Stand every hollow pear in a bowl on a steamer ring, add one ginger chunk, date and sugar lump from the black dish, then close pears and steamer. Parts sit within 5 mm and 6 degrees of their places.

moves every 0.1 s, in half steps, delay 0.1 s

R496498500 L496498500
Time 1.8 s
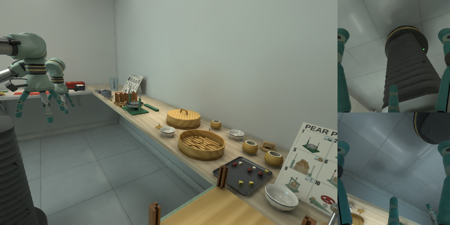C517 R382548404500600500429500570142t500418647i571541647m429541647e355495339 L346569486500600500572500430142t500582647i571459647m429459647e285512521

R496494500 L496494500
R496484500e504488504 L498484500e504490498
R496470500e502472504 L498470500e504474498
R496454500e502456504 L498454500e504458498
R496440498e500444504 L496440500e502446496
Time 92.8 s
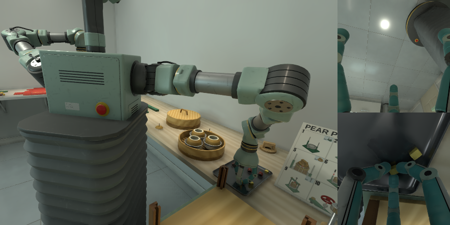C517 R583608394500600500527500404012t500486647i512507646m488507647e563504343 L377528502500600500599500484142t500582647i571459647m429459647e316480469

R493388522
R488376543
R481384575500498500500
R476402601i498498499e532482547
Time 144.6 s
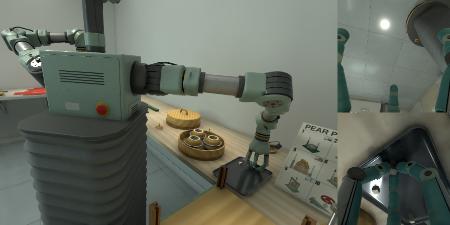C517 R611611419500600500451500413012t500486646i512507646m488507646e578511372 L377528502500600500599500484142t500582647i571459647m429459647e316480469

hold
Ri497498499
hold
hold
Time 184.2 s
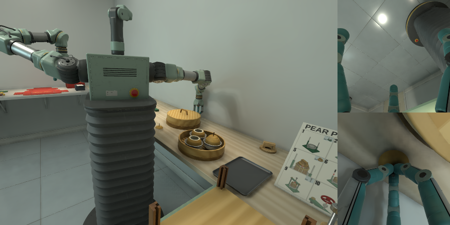C517 R575607602504600503425501566001t500491647i507504647m492504646e564519536 L336528522500600500593500536142t500582647i571459647m429459647e300480462

R498468496
R498440498
R498412498
R498386494
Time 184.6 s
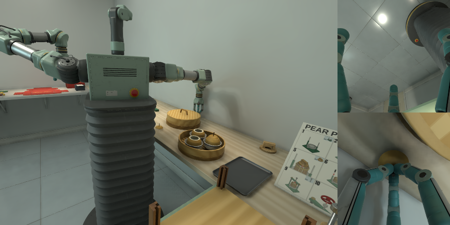C517 R574600603504600503425501566001t500491647i507504647m492504646e566517534 L336528522500600500593500536142t500582647i571459647m429459647e300480462

R493370486500498500500
R483364467498494502500
R470368445498488502500
R454390420496482502500e533482425
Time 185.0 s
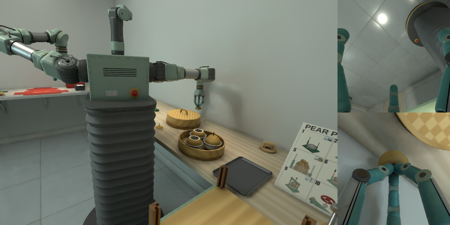C517 R572581599504600503423501564001t500491647i507504647m492504646e570512527 L336528522500600500593500536142t500582647i571459647m429459647e300480462

R444416400496476502500e534490412 Le500504504
R437450387496474504500
R433474381496472504500
R435490383496474504500
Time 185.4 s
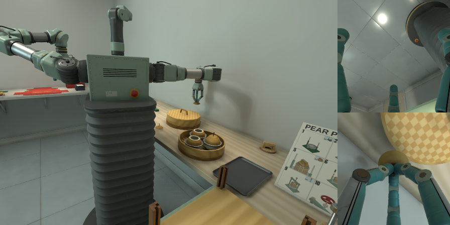C517 R564570583502600502416501554001t500491647i507504647m492504646e575510512 L336528522500600500593500536142t500582647i571459647m429459647e300481462

R439496393496476504500
R452498416496482504500
R465498439496486502500e507502466
R478498465
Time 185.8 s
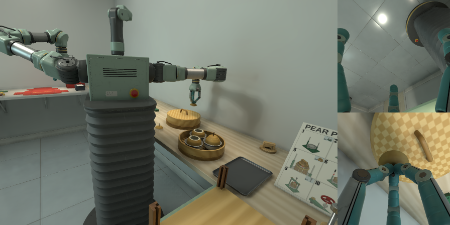C517 R555570568501600500410500543001t500491647i507504647m492504646e577509502 L336528521500600500593500536142t500582647i571459647m429459647e300481463

hold
hold
hold
R500496498500500502500
hold
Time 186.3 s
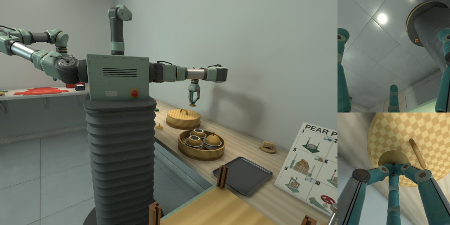C517 R554570567500600500409501542001t500491647i507504647m492504646e577510500 L336528522500600500593500536142t500582647i571459647m429459647e300480463

hold
B500500499
B499504492
B498511480
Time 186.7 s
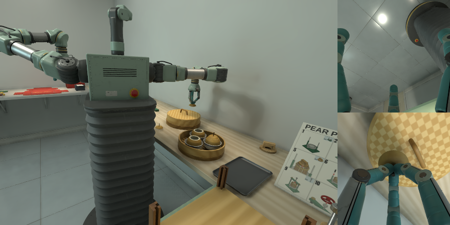C517 R554570567500600500409500542001t500491647i507504647m492504646e577510499 L336528522500600500594500535142t500582647i571459647m429459647e299481463

B496520464
B495528450
B494534439
R494494494 B494539431
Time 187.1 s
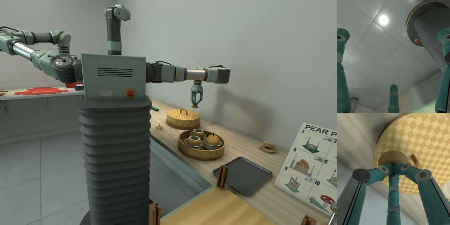C517 R558570549499600500415500552001t500491647i507504647m492504646e572510475 L337528529500600500597500525142t500582647i571459647m429459647e291481476

B494542426
B494543423
B495541425
B495538429
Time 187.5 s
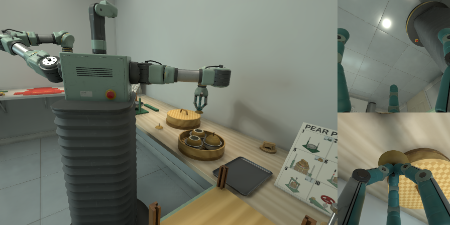C517 R558570509500600500430500571001t500491647i507504647m492504646e556510439 L338528543500600500600500501142t500582647i571459647m429459647e283480500

B495534438
B495528449
B496521462
B498513476
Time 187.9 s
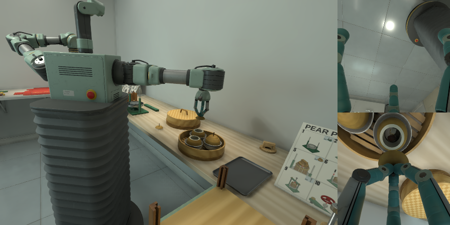C517 R553570486500600500441500581001t500491647i507504647m492504646e541510415 L340529551500600500599500487142t500582647i571459647m429459647e280480518

hold
hold
hold
hold
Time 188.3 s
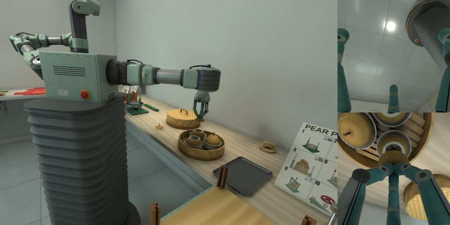C517 R553570483500600500443500582001t500491647i507504647m492504646e539510413 L342529553500600500599500484142t500582647i571459647m429459647e280480520

hold
hold
hold
hold
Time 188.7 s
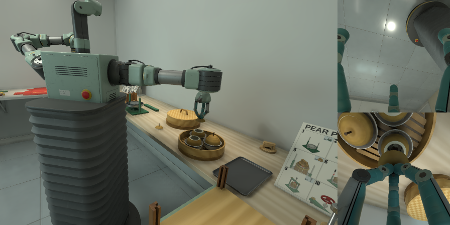C517 R553570482500600500443500582001t500491647i507504647m492504646e539510413 L341528552500600500599500484142t500582647i571459647m429459647e280481520

hold
hold
hold
hold
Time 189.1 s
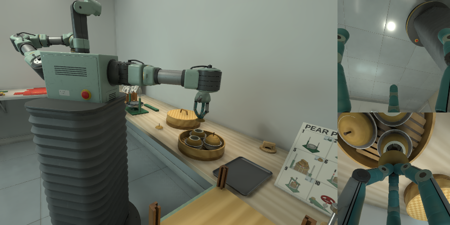C517 R553570482500600500443500582001t500491647i507504647m492504646e539510413 L342528553500600500599500484142t500582647i571459647m429459647e280480520

hold
R496508500
R494522502500498500500
R492528504500496500500
R492528504500496498500
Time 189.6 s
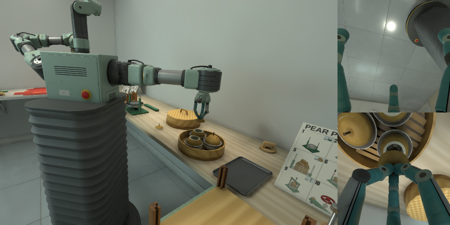C517 R552572482500600500443500582001t500491647i507504647m492504646e539510413 L341528552500600500599500484142t500582647i571459647m429459647e280480520

hold
R496508500
hold
hold
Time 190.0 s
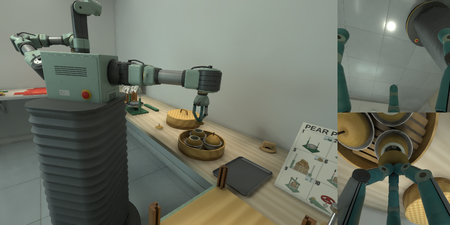C517 R552575483500600500442500581001t500491647i507504647m492504646e540510414 L342528553500600500599500484142t500582647i571459647m429459647e280480520

hold
hold
hold
R498498498
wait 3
R498510498
R498522498
R498538496
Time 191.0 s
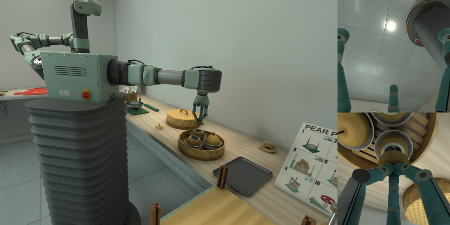C517 R552577483500600500441500581001t500491647i507504647m492504646e540510414 L342528552500600500599500484142t500582647i571459647m429459647e280480520

R500546496
R500548496
R500542496
R498530498
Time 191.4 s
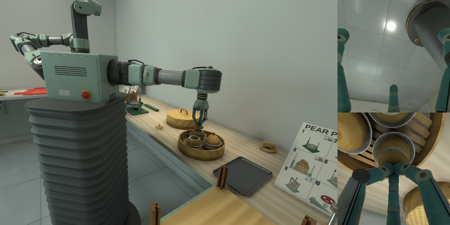C517 R552585483500600500441500581001t500491647i507504647m492504646e540511415 L342528552500600500599500484142t500582647i571459647m429459647e280480520

R498520498i498499499m501499500
Rt500501500i499500500
Rt500499500i501500500m499500500
Rt500498500i502501500m498501500
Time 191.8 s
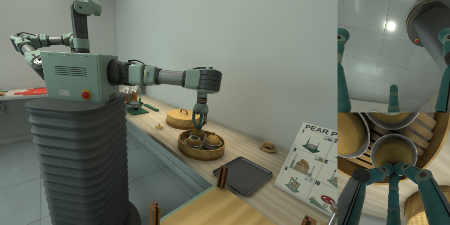C517 R552588483500600500442500581002t500491647i507504647m491505647e540511415 L342528552500600500599500484142t500582647i571459647m429459647e280480520

Rt500496500i503502500m497502500
Rt500495500i504502500m496502500
Rt500495500i506503500m497502500
hold
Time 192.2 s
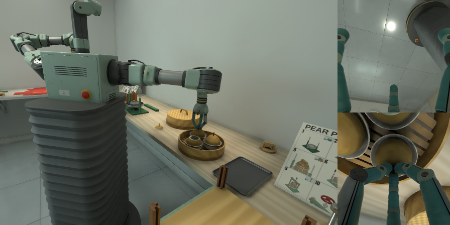C517 R552588483500600500442500581010t500486647i510506647m488506647e540511415 L342528552500600500599500484142t500582647i571459647m429459647e280480520

Ri503502500m498501500
Rm499501500
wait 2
R498490498
R498480498
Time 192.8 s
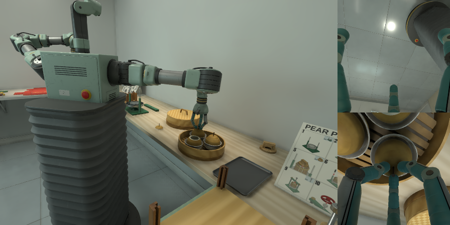C517 R552588483500600500441500581016t500484647i514508647m486508647e540511415 L342528552500600500599500484142t500582647i571459647m429459647e280480520

R498462498500498502500
R494444502t500499500i501501500m499501500e500498496
R481436513500492500500e502500504
R465436526500486500500
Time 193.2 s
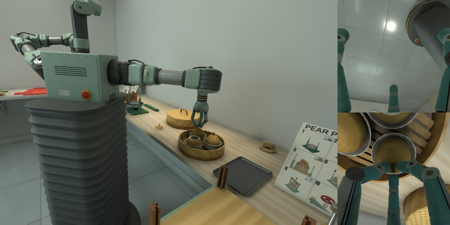C517 R551581483500600500440500580017t500484647i515508647m486508647e540511415 L342528552500600500599500484142t500582647i571459647m429459647e280480520

R442452545500478500500
R423468561500470500500
R407484576500464500500
R399492582500460500500
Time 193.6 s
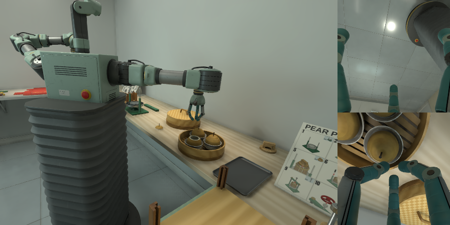C517 R543575490500600500432500573018t500483647i515509647m485509647e542511422 L342528552500600500599500484142t500582647i571459647m429459647e280480520

R394496585500458502500
R393496583500458502500
R391498583502458502500
R393500583502458500500
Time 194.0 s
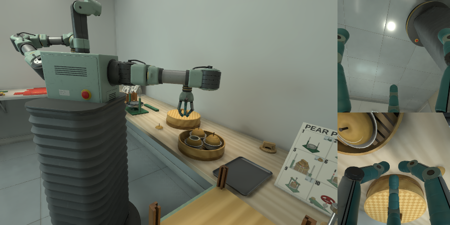C517 R527575504500600499417500556018t500483647i515509647m485509647e546511438 L342528553500600500599500484142t500582647i571459647m429459647e280480520

R394510585502458500500
R394520585500458500500e496508642
R392536585500458502500
R394550585500458502500
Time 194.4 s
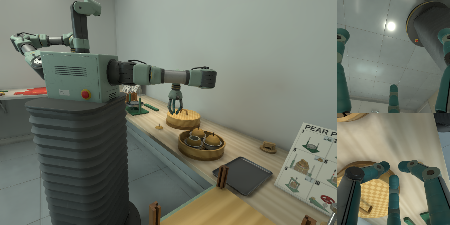C517 R511577517500600500407500536018t500483647i515509647m485509647e546513459 L341528552500600500599500484142t500582647i571459647m429459647e280480520

R397564581500460500500
R405572574500462500500
R420570559502468500500
R442560545502476502500
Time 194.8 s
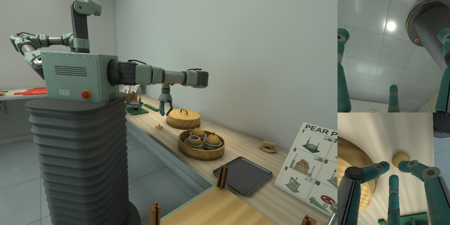C517 R495587530500600499401500515018t500483647i515509647m485509647e540518480 L341529553500600500599500484142t500582647i571459647m429459647e280480520

R465544526
R483528513
R492514502
R498506500
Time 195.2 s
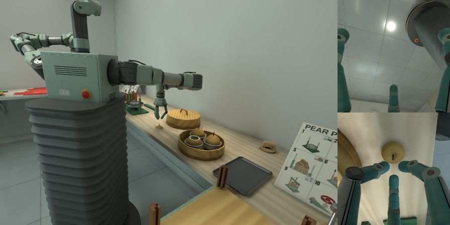C517 R489594535499600499400499507018t500483647i515509647m485509647e538522485 L341528553500600500599500484142t500582647i571459647m429459647e280480520

hold
hold
hold
hold
hold
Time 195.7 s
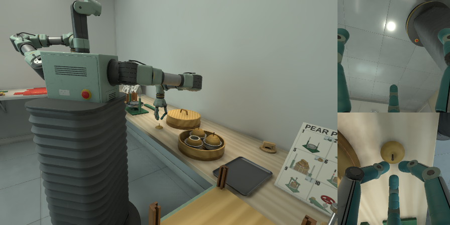C517 R489595535499600500400499507018t500483647i515509647m485509647e538522485 L341528553500600500599500484142t500582647i571459647m429459647e280480520

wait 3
R500506496
R502518496500500498500
R502536496
R502548496
R502552496
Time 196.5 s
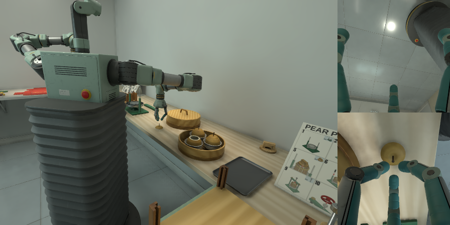C517 R490599535500600500400500507018t500483647i515509647m485509647e537524486 L341528552500600500599500484142t500582647i571459647m429459647e280480520

R502548498500500498500
R500536498
R500526496
hold
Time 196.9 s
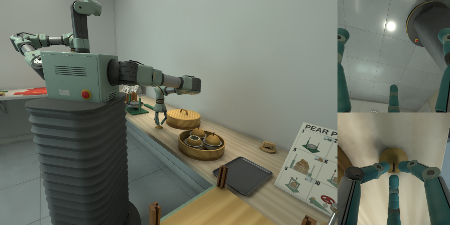C517 R490606535500600499400500507018t500483647i515509647m485509647e536527486 L341528553500600500599500484142t500582647i571459647m429459647e280480520

hold
hold
Rt500504500i496497500m504498500
Rt500505500i495497500m504497500
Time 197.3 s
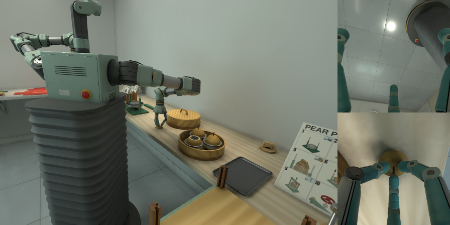C517 R490607535500600499400501507016t500484647i514508647m486508647e536528486 L341528552500600500599500484142t500582647i571459647m429459647e280480520

Rt500505500i495497500m505497500
Rt500505500i494497500m505497500
Rt500505500i495497500m505497500
Rt500505500i494497500m505497500
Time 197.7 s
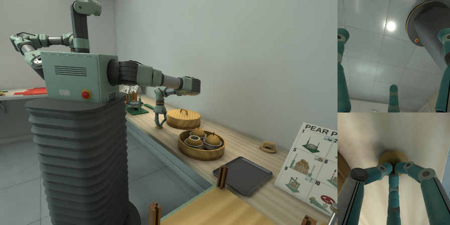C517 R490607535500600499400501507004t500490647i509505647m491505647e536528486 L341528553500600500599500484142t500582647i571459647m429459647e280480520

Rt500502500i498499499m502499499
Rt500502498i496498497m504498497
hold
hold
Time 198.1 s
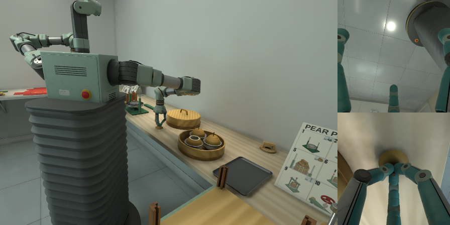C517 R490607534500600499400501507001t500492647i507504647m492505647e536528486 L341528553500600500599500484142t500582647i571459647m429459647e280480520

Rm503498498
hold
hold
R498486498
R498470498
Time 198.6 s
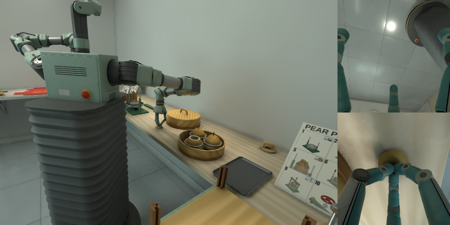C517 R490607534500600499400501507001t500491646i507504647m492504647e536528486 L341528553500600500599500484142t500582647i571459647m429459647e280480520

R500440498
R502414496
R509386486502498500500e517438481
R521372467
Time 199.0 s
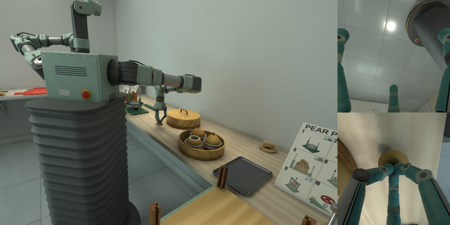C517 R490596534500600500400500506001t500491646i507504647m492504647e538522485 L341529553500600500599500484142t500582647i571459647m429459647e280480520

R537374440500496500500
R552390416500496500500
R566420397500494500500
R573450387500492500500
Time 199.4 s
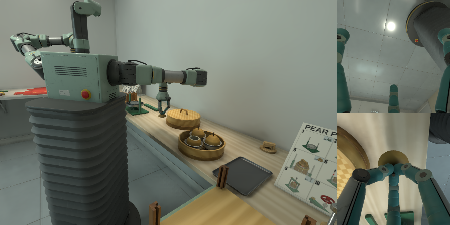C517 R497578524501600501400501504001t500491646i507504647m492504647e544513471 L341528553500600500599500484142t500582647i571459647m429459647e280481520

R577476383498492500500
R577490381498492500500
R577496381498492500500
R577496381500492500500
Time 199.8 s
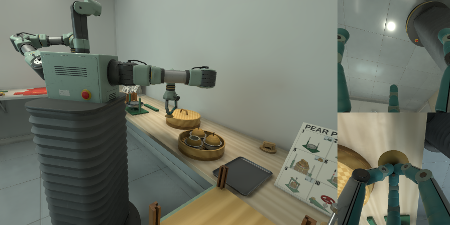C517 R510576505500600500400500500001t500491646i507504647m492504647e546512445 L341528552500600500599500484142t500582647i571459647m429459647e280481520

R577496381500492500500
R577496379500492500500
R577498379500494500500e457496346
R577498379500494500500e446496354
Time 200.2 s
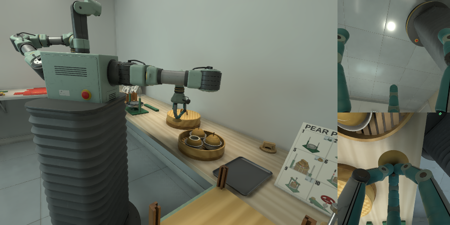C517 R523576485500600500400500495001t500491646i507504647m492504647e542511419 L341528552500600500599500484142t500582647i571459647m429459647e280481520

R577498381500492500500e438494365
R575498383500492498500
R573498387500492498500
R566496397500494498500
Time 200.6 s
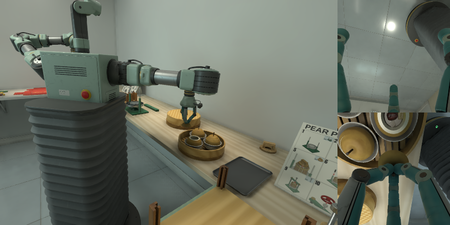C517 R535576467500600501400500491001t500491646i507504647m492504647e531510398 L341528552500600500599500484142t500582647i571459647m429459647e280480520

R552496418500494500500
R535496440
R521496467
Rt500503499i498498499
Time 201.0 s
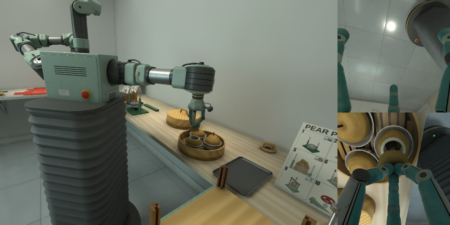C517 R541576458499600501401500489001t500491646i507504647m492504647e525507390 L341528552500600500599500484142t500582647i571459647m429459647e280480520

hold
R500498496
hold
hold
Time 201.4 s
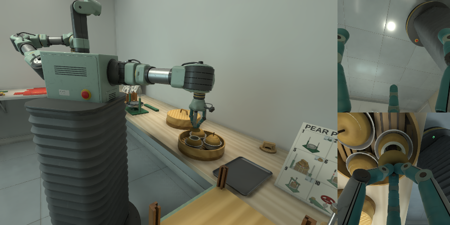C517 R542576457500600501401500489001t500492647i507504647m492504647e525507389 L342528553500600500599500484142t500582647i571459647m429459647e280480520

hold
hold
R496498500
hold
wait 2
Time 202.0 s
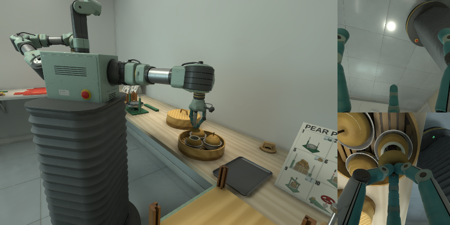C517 R541576457500600501401500489001t500492647i507504647m492504647e525507389 L341528552500600500599500484142t500582647i571459647m429459647e280480520

hold
R498508498
R498522498
R500538498e506520508
R500548498e506524508
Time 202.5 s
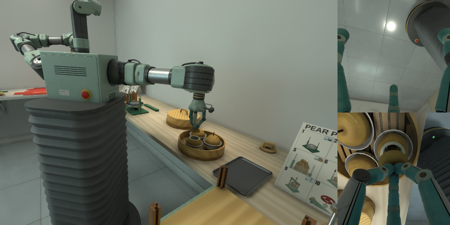C517 R541578457500600501401500489001t500492647i507504647m492504647e525508390 L341528552500600500599500484142t500582647i571459647m429459647e280480520

R500548498500500498500e506524506
R500542498i496499498
R500530498
R500520498t500502499i497499499m502498499
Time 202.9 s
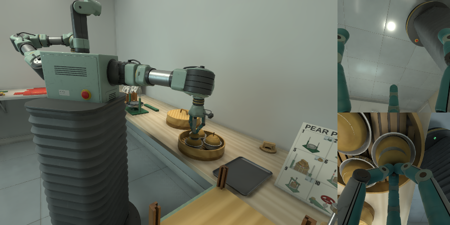C517 R542585457500600500401500489001t500492647i507504647m492504647e526511390 L342528552500600500599500484142t500582647i571459647m429459647e280481520

Rt500501500i499499500m501499500
Rt500499500i501500500m499500500
Rt500498500i502501500m498501500
Rt500496500i503502500m497502500
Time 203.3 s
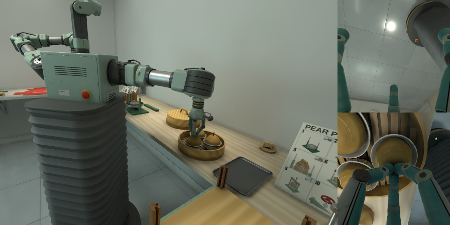C517 R542588457500600500401501489002t500491647i508504647m491505647e526512390 L341528552500600500599500484142t500582647i571459647m429459647e280480520

Rt500495500i504502500m496502500
Rt500495500i506503500m496503500
Ri504502500
Rt500498500
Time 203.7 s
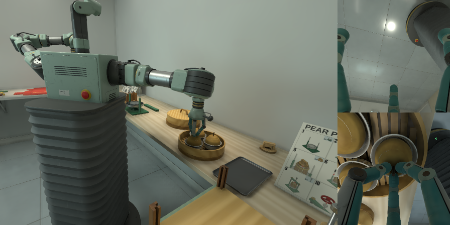C517 R542588457500600500401501489013t500485647i513507647m487507647e526512390 L341528552500600500599500484142t500582647i571459647m429459647e280480520

hold
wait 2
R498492498
R498486498
R498476498
